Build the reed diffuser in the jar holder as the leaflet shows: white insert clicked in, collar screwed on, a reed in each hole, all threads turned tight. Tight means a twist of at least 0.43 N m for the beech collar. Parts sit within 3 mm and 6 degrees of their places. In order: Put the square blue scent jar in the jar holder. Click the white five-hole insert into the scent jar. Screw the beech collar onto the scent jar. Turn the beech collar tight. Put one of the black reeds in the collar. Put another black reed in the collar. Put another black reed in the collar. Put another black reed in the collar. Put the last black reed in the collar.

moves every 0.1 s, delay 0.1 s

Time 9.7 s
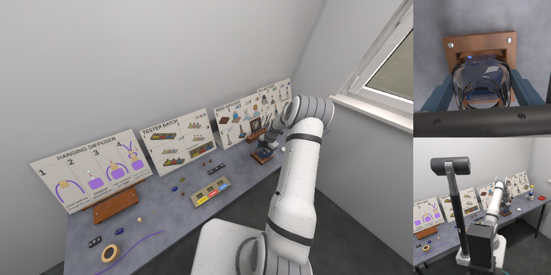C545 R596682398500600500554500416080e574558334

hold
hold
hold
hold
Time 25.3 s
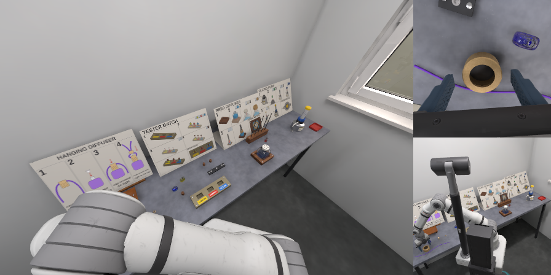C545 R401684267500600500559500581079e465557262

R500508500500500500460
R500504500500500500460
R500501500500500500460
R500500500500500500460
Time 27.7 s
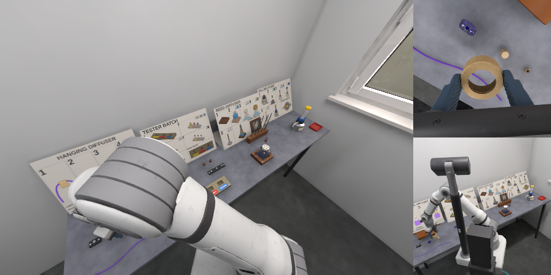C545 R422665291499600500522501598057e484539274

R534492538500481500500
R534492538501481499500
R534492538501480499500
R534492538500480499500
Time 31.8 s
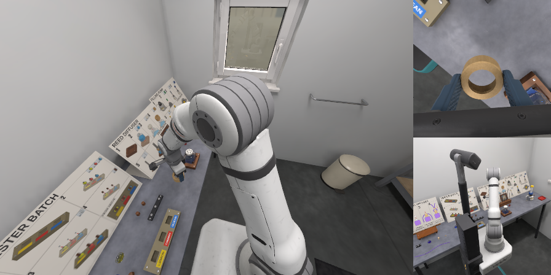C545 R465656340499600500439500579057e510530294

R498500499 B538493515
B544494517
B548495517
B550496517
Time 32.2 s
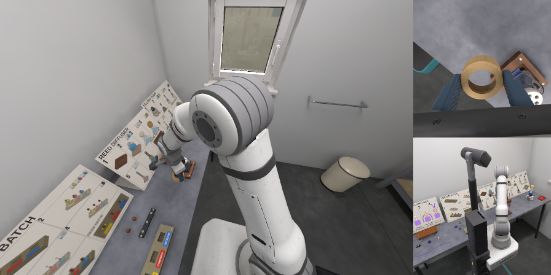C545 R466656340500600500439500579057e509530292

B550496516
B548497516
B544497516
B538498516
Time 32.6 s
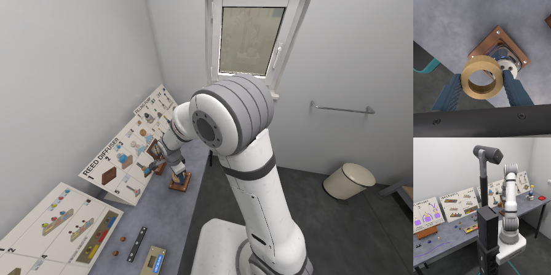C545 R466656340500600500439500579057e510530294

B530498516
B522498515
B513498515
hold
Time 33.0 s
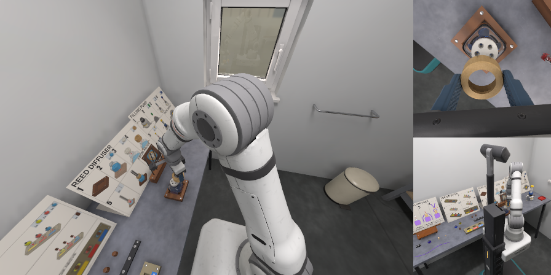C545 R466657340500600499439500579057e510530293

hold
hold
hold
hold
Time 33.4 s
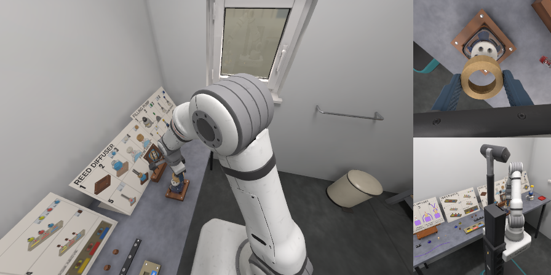C545 R466656340500600500439500579057e510530294

hold
hold
hold
hold
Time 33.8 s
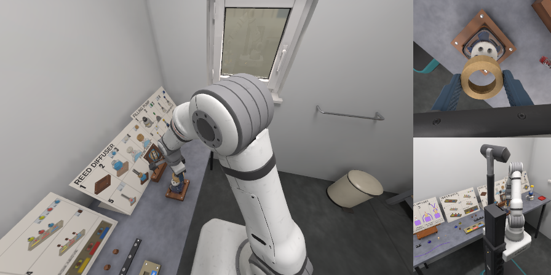C545 R466656340500600500439500579057e510530294

R494502497 B500500500
R488505495
R488509495
R492510497
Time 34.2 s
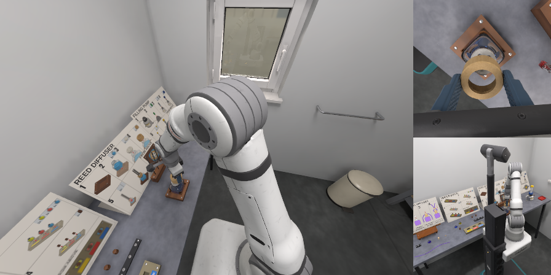C545 R462658339500600500439500579057e509531294

R496511498
R498511499
R500511500
R501510500
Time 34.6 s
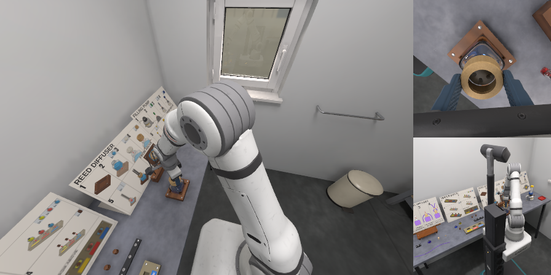C545 R461663338500600500439500579057e505533296

R501506500
R500502500
hold
hold
R500502500
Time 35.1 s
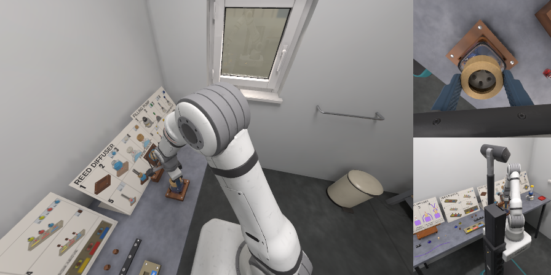C545 R461665338500600500439500579057e504535297

R500505500500504500500
R500504500500522500500
R500502499500541500500
R500502500500552500500
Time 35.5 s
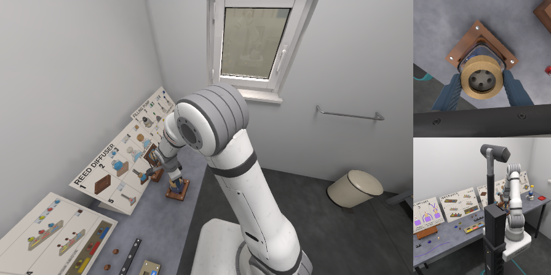C545 R461666338499600500449499586057e504535298

R500502500499554500500
R500502500499555500500
R500502500499555500500
R500502500500555500500
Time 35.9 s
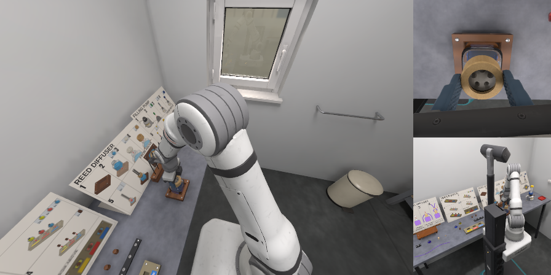C545 R461666338500600500523500597057e504535298

R500502500500554500500
R500502500499554500500
R500501501499555500500
R501501500500555500500
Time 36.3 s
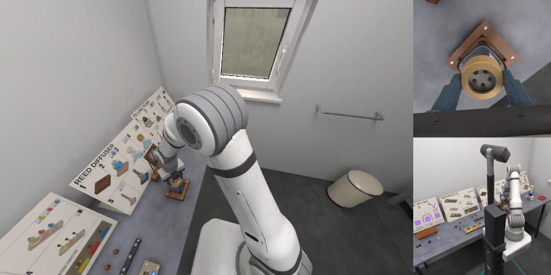C545 R461666338500600500590500544057e503535298

R501501500500555500500
R501501500500554500500
R500501500500554500500
R500501500500554500500
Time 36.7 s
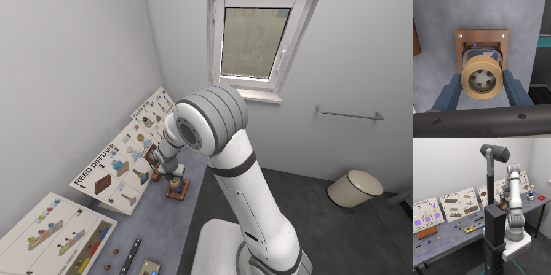C545 R461666338500600500597500476057e503535298

R501501500500554500500
R501501500500554500500
R501501500500554500500
R501501500500554499500
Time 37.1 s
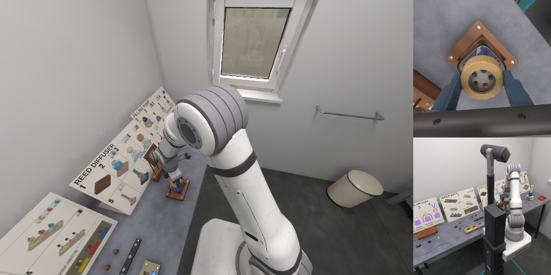C545 R461666338499600500542500409057e504535298

R501501500500554499500
R501501500500554499500
R501501500500550499500
R501501500500533499500
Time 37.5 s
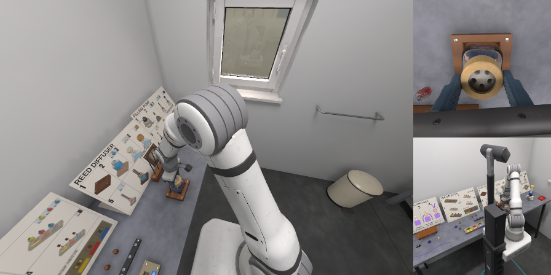C545 R461666338499600499466499406057e503535298

R501501499500514499511
hold
hold
hold
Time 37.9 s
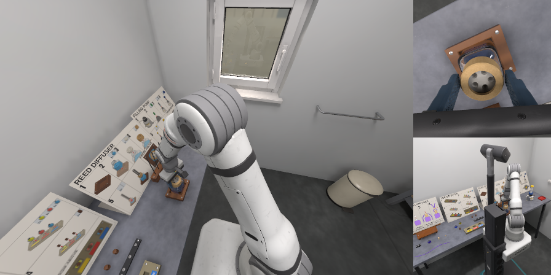C545 R461667338499600499447499415067e503535298

hold
hold
R500499500500477500500
R500499500500454500500
R500500500500444501500
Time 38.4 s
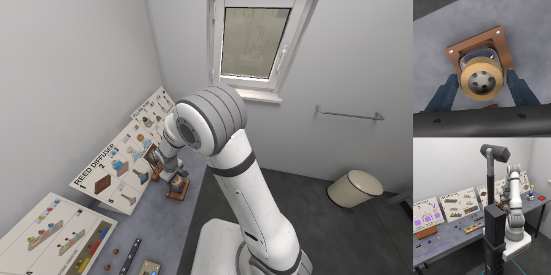C545 R461667338500600499458499409068e503535298

R500500500500443501500
R500500501500443500500
R500500500500443500500
R500500500500443500500
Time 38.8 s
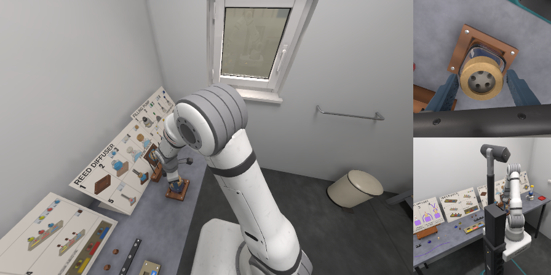C545 R461667338500600500538500408068e503535298

R500499500500443500500
R500499500500443500500
R500500500500443500500
R500500500500443500500
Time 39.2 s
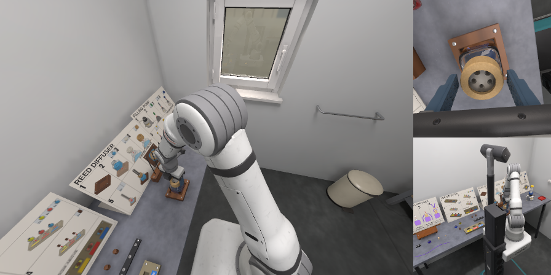C545 R461666338500600500594500466068e503535298

R500500500499443500500
R500500500499443500500
R500500500500443500500
R500500500500443500500
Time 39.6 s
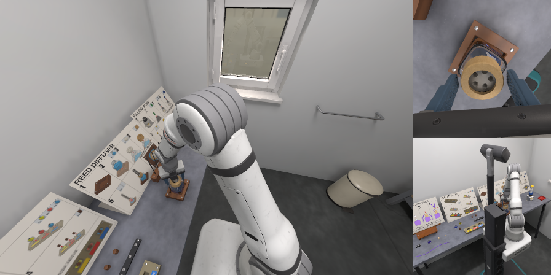C545 R461667338500600500583501556068e503535298

R500500500500443500500
R500500500500443500500
R501500500500443500500
R500500500500443500500
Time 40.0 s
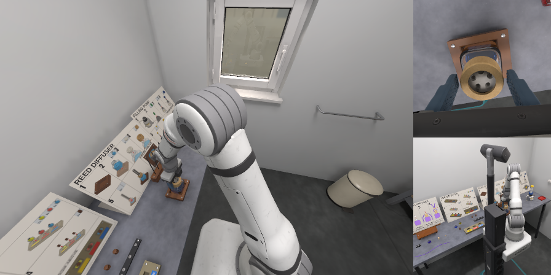C545 R461667338500600500524500597068e503535298

R500500500500443500500
R500500500500443500500
R500499499500443500500
R500499500500443500500
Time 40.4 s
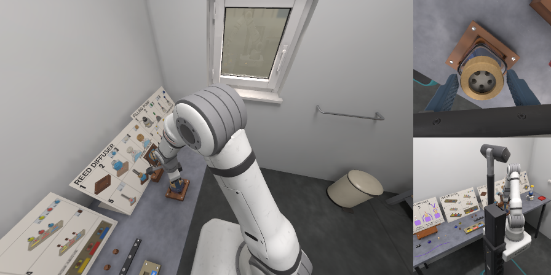C545 R461667338500600500444500583068e503535298

R500500500499443500500
R500500500499443500500
R500500500500443501500
R500500500500443501500
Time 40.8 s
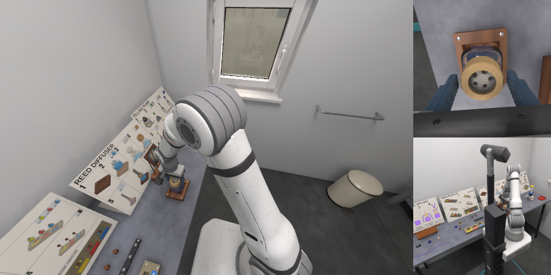C545 R461667338500600500400500504068e503535298

R500500500500447500460
R500500500500466500460
R500500500500486500460
R501499500500497500460
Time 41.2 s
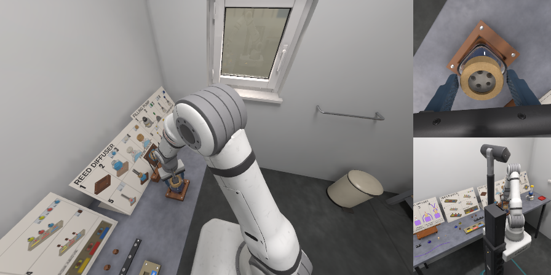C545 R461667338500600500415500447065e503535298

R500500500500500500460
R500500500500500500490
R500500500500500500490
R500500500500500500490
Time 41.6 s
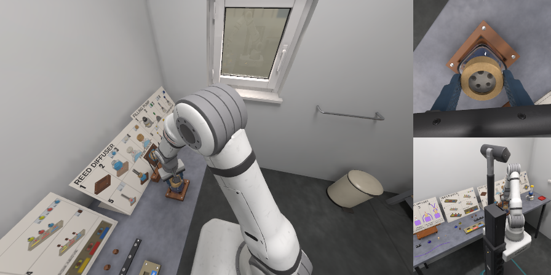C545 R461667338500600500417500444057e503535298

hold
hold
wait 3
R500500500500523500500
R500500500500547500500
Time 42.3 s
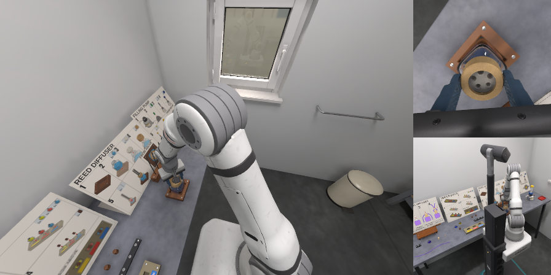C545 R461667338500600500417500444057e503535298

R500500500500557500500
R500500500500557500500
R500500500500557500500
R501500500500557499500
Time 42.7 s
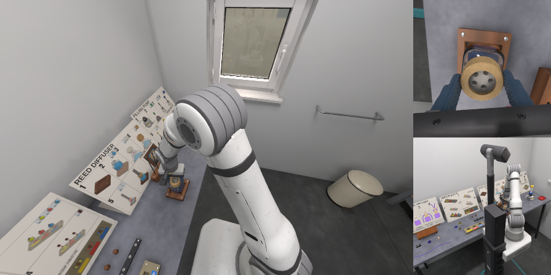C545 R461667338499600500401499515057e503535298

R501500500500557499500
R501500500500557499500
R501500500500557499500
R501500500500557499500
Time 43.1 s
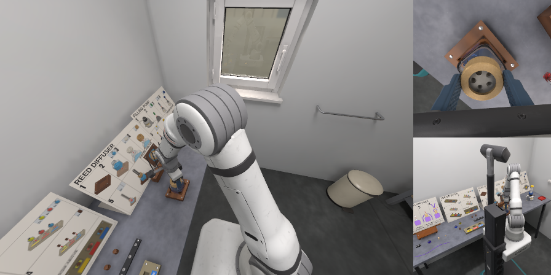C545 R461667338499600500445500583057e503535298

R501500500500557499500
R501500500500557499500
R501500500500557499500
R501500500500557499500
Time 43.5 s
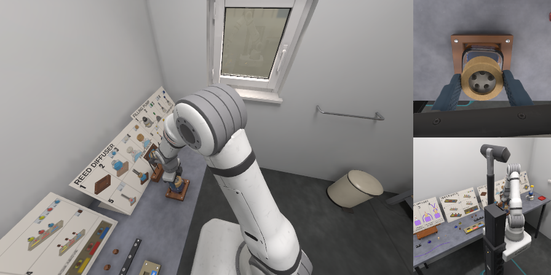C545 R461667338499600500535500594057e503536298

R501500499500557500500
R501500499500557500500
R500500499499557500500
R500500500499557499500
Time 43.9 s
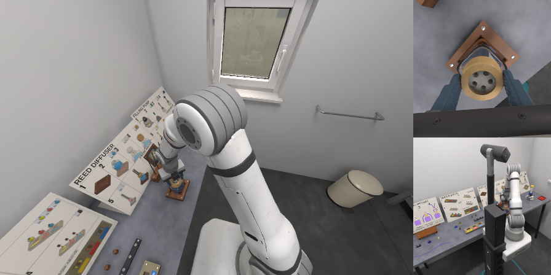C545 R461667338499600501593501538057e503536298

R500500500499557499500
R501500499500558500500
R501500499500558500500
R500500499500557500500
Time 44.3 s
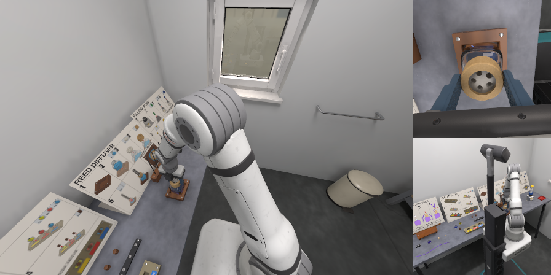C545 R461667338499600500590501456057e503536298

R500500500499557500500
R500500500500557500500
R500500500500557500500
R500500500500557500500
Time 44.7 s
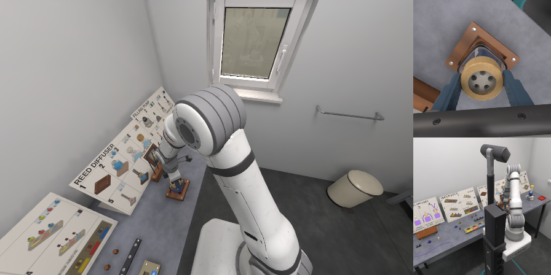C545 R461667338500600500538500407057e503536298

R500500500500557500500
R500500500500554500500
R500500500500535500500
R500500500500515500511
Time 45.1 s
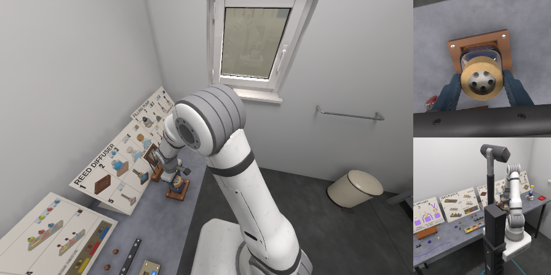C545 R461668338500600500458500409057e503536298

hold
hold
hold
hold
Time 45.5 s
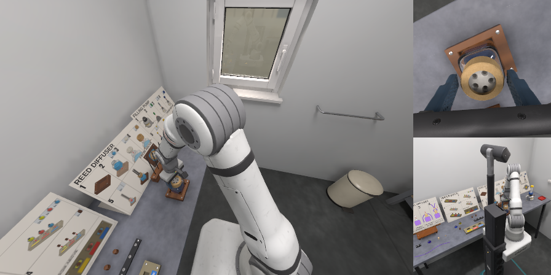C545 R461668338500600500447500415068e503536298

hold
R500500500500479500500
R500500500500458500500
R500500500500450500500
R500500500500450500500
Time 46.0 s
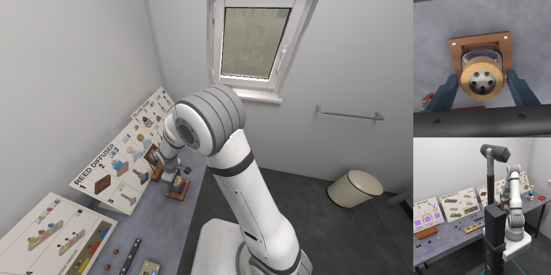C545 R461668338500600500483500402068e503536299

R500500500500449500500
R500500500500449500500
R500499500500450500500
R500499500499450500500
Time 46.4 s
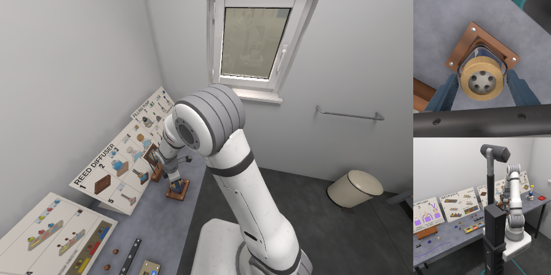C545 R461668338500600500561500421068e503536298

R500500500499449500500
R500500500500449500500
R500500500500449500500
R500500499500450500500
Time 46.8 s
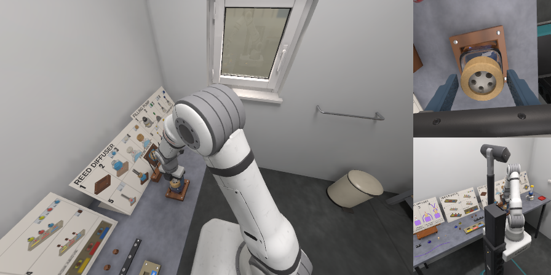C545 R461668338500600500597500474068e503536298

R501500500500450500500
R501500500500449500500
R500499500500449500500
R500500500499453500460
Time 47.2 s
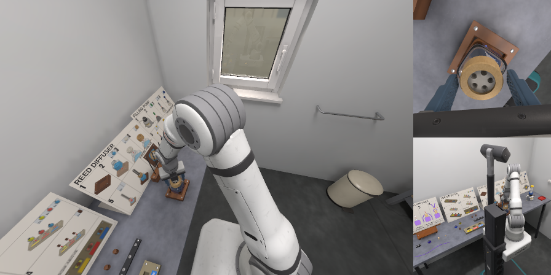C545 R461668338500600500584500554068e503536298

R500500500499469500460
R500500500500487500460
hold
hold
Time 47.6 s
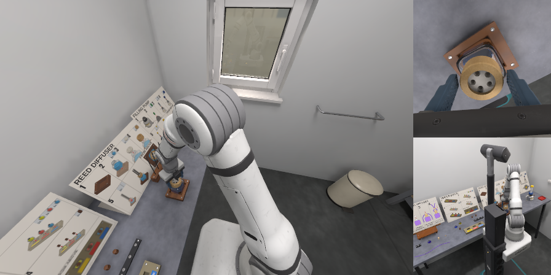C545 R461668338500600500565500576068e503536299

hold
R500500500500500500460
R500500500500500500490
R500500500500500500490
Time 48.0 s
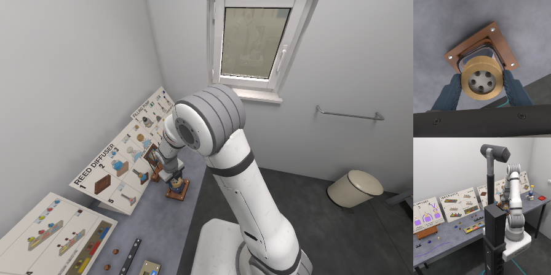C545 R461668338500600500565500576056e503536299

R500500500500500500490
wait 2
R500500500500523500500
R500500500500546500500
R500500500500556500500
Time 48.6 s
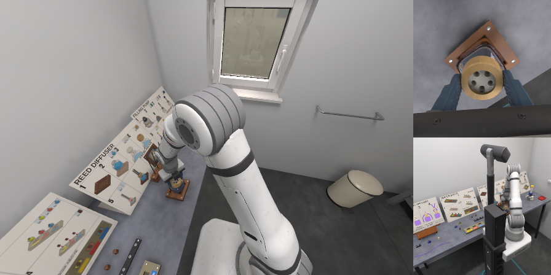C545 R461668338500600500586500551056e503536299

R500500500500556500500
R500500500500557500500
R500500500500557500500
R501500500500557500500
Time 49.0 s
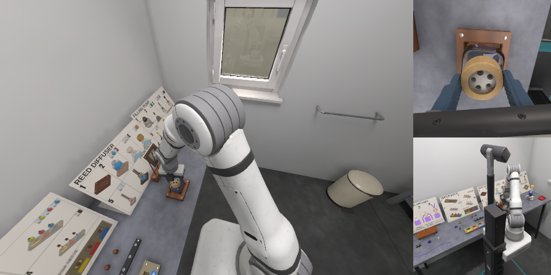C545 R461668338500600500598500481056e503536299

R501500500500556500500
R501500500500556499500
R501501500500557499500
R501501500500557499500
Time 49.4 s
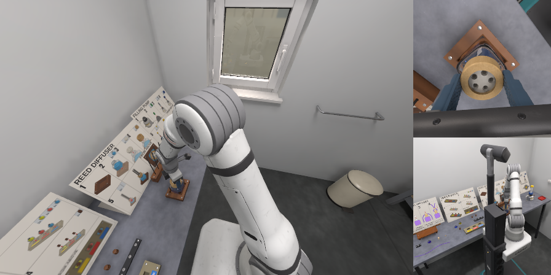C545 R461668338499600500553500415056e503536299

R501501500500553499500
R501501500500534499500
R500500500500515500500
hold
